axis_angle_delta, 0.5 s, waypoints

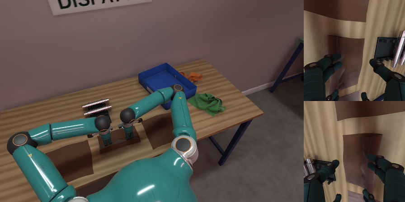R 416 -110 82, 33 -5 -94, -93 15 -34, 68, tips 0 -46 146, 12 39 147, -12 40 147. L 444 7 84, 37 -5 -93, 92 -14 37, 67, tips 0 46 146, 12 -39 146, -12 -37 147. Base. Camera -181 104 977, 58 -37 -72, -53 -85 1

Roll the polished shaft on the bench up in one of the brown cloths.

right position: -1.4 0.4 -0.5; rotation: 0.10 0.99 0.00 4.4; gripper: 5.4; thumb: 0.0 1.0 0.0; index: 0.0 -0.6 0.0; middle: 0.0 -0.6 0.0
left position: -1.7 -0.6 -0.3; rotation: 0.16 0.99 0.01 5.1; gripper: 5.0; thumb: 0.0 -1.4 -0.1; index: 0.0 0.9 -0.1; middle: 0.0 0.7 -0.1
